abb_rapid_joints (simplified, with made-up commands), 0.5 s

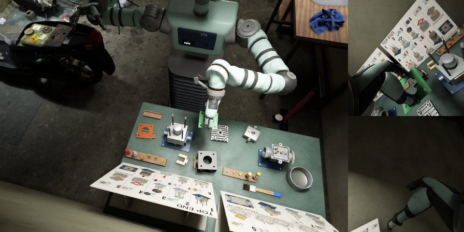R joints 8 83 61 139 83 -85 135, 406 -351 469, 84 48 -24, 54 -74 40, 81, tips 13 -10 103, 18 89 104, 3 90 105. L joints 89 55 -50 112 106 -127 120, 535 128 215, -1 1 -100, -99 -12 1, 59, tips 12 -4 105, 18 -74 106, 4 -77 105. Torso joints 188. Base. Camera 933 93 969, -45 -12 -89, -24 97 -1
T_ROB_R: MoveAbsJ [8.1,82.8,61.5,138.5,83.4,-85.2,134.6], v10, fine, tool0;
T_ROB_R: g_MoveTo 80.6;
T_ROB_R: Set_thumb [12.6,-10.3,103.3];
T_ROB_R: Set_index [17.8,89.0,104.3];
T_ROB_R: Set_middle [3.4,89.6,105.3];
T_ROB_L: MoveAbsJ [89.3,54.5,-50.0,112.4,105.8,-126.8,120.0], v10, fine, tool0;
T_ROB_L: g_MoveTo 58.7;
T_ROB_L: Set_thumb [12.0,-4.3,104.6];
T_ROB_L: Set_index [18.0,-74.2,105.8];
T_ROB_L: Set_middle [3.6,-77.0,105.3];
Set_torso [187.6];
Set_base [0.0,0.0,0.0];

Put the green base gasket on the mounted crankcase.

T_ROB_R: MoveAbsJ [8.1,82.8,61.6,138.6,83.5,-85.2,134.6], v10, fine, tool0;
T_ROB_L: MoveAbsJ [97.0,35.3,-52.5,94.3,99.6,-125.9,115.5], v300, fine, tool0;
T_ROB_L: g_MoveTo 43.8;
T_ROB_L: Set_thumb [13.8,-26.4,102.5];
T_ROB_L: Set_index [17.7,-60.5,105.3];
T_ROB_L: Set_middle [3.3,-69.4,104.9];
